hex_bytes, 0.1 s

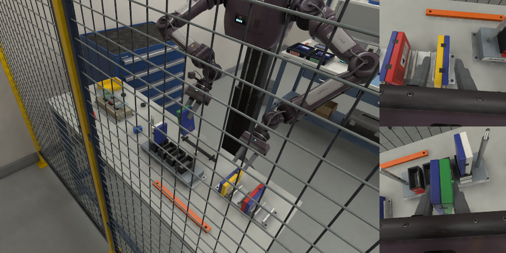R 43 613 852, -45 74 -51, -63 14 76, 28. L 259 694 664, -53 64 -55, -72 0 70, 40. Base. Camera 1651, 6 62 78, 100 -9 0

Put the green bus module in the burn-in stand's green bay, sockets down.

84980387F7EB879761DB8800800800800800800A38800800800
